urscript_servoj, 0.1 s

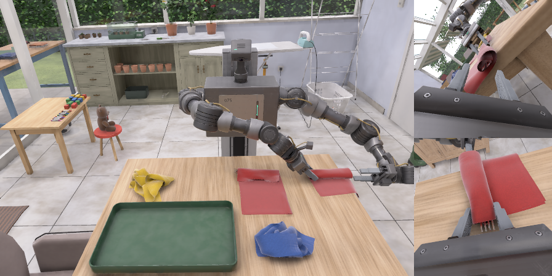R joints 102 -14 -106 86 -27 4 105, 429 287 20, -3 71 -71, 100 4 -1, 43. L joints 21 66 -42 64 61 106 -118, 420 484 8, 5 -100 4, -45 -6 -89, 54. Torso joints 494. Base. Camera 1459 -66 756, -88 -7 -48, -6 100 -4
servoj([1.7774, -0.2385, -1.8541, 1.4954, -0.4709, 0.0713, 1.8261]) # right
rq_move(155) # right
servoj([0.3685, 1.1563, -0.7413, 1.1117, 1.0596, 1.8462, -2.0582]) # left
rq_move(130) # left
set_torso([0.494])
set_base([0.000, 0.000, 0.0000])

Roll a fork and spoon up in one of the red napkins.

servoj([1.7776, -0.2391, -1.8545, 1.4946, -0.4719, 0.0722, 1.8263]) # right
rq_move(160) # right
servoj([0.3813, 1.1824, -0.7895, 1.1289, 0.9926, 1.8154, -2.2659]) # left
